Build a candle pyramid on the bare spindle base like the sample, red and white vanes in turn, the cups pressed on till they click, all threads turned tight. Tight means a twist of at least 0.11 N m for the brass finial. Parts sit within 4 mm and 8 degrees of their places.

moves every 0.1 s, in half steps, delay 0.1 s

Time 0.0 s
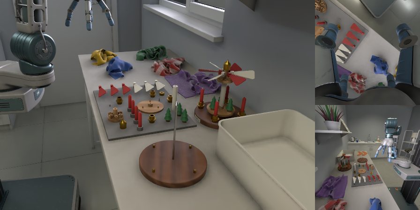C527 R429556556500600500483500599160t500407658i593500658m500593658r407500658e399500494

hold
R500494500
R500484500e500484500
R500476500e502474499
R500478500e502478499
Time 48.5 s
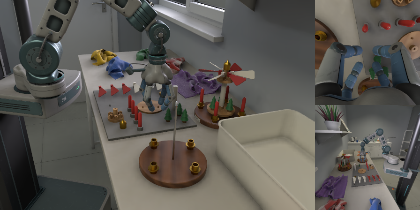C527 R502612476501600500557500582039t500471658i529500657m500529658r470500657e444504462

R499498637502512501500
R501500637501512502500
R504504636500512500500
R511508636500512500500
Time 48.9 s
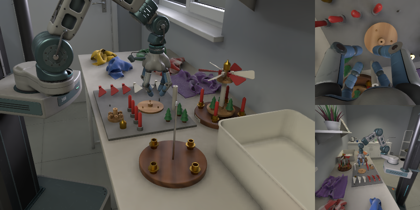C527 R501612506500600500564500577039t500471658i529500657m500529658r470500657e448505476

R518514632500510500500
R525524628502508499500
R529536619502506499500
R528544600502506499500e541550574
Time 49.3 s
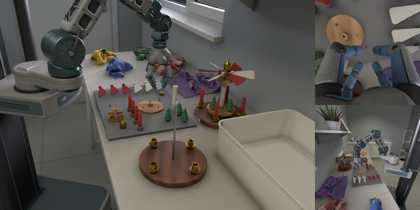C527 R506616534500600500570500572039t500471658i529500657m500529658r470500657e457510494

R520544565
R510538530
R505522509
hold
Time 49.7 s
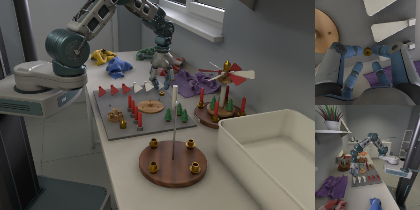C527 R509625547500600500571500570040t500471658i529500657m500529658r470500657e464519507

hold
R499498498500500500500
hold
R500504500
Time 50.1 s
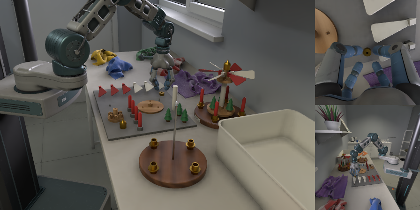C527 R509625547500600500571500570040t500471658i529500657m500529658r470500657e464519507

R500520500
R500536500
R502538499
R499530498
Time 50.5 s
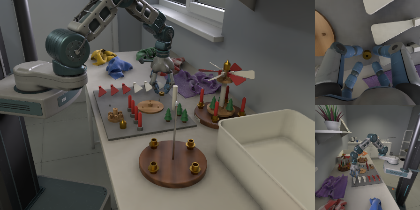C527 R509631547500600500571500570040t500471658i529500657m500529658r470500657e466522509

R500514500
hold
R500500500
hold
